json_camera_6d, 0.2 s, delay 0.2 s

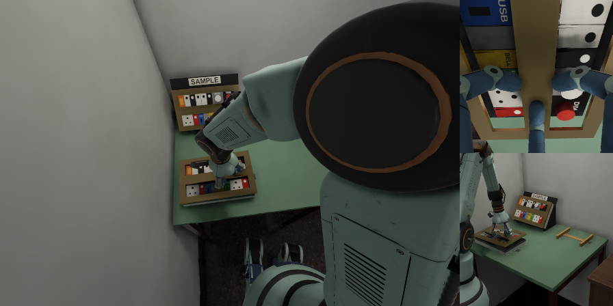R -10 78 654, 11 47 88, 39 -83 40, 30, tips 0 -25 133, 22 13 133, -15 9 129. Base. Camera 666, 0 -50 -87
{"arm": {"position": [-0.010, 0.078, 0.654], "rotation": [-0.916, -0.296, 0.269, 0.386, -0.832, 0.399], "gripper": 0.030, "thumb": [0.000, -0.025, 0.133], "index": [0.022, 0.013, 0.133], "middle": [-0.015, 0.009, 0.129]}, "base": [0.000, 0.000, 0.000]}

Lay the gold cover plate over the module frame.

{"arm": {"position": [-0.010, 0.080, 0.657], "rotation": [-0.917, -0.297, 0.268, 0.386, -0.832, 0.399], "gripper": 0.015, "thumb": [0.000, -0.021, 0.131], "index": [0.017, 0.009, 0.130], "middle": [-0.016, 0.009, 0.129]}, "base": [0.000, 0.000, 0.000]}
